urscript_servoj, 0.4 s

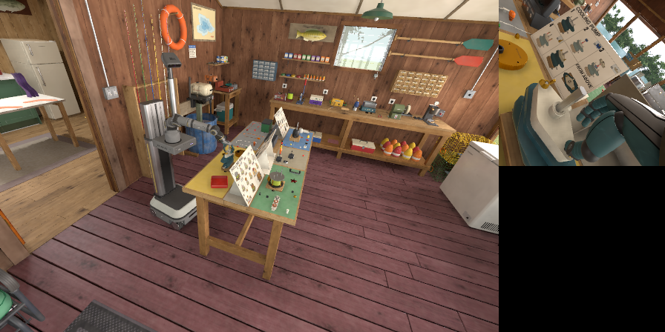R joints 35 60 62 66 -38 45 -22, 649 46 186, 0 0 -100, 81 59 0, 34, tips 13 17 104, 18 64 105, 4 64 105. Torso joints 585. Base. Camera 1501 -1218 998, -39 76 -52, 86 50 8
servoj([0.6039, 1.0483, 1.0855, 1.1449, -0.6611, 0.7924, -0.3869])
rq_move(147)
set_thumb([0.013, 0.017, 0.104])
set_index([0.018, 0.064, 0.105])
set_middle([0.004, 0.064, 0.105])
set_torso([0.585])
set_base([0.000, 0.000, 0.0000])

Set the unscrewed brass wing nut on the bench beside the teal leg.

servoj([0.5699, 1.1146, 1.0863, 0.9914, -0.6472, 0.8669, -0.4732])
rq_move(139)
set_thumb([0.014, 0.014, 0.105])
set_middle([0.003, 0.065, 0.105])
set_base([0.000, 0.000, -0.0003])
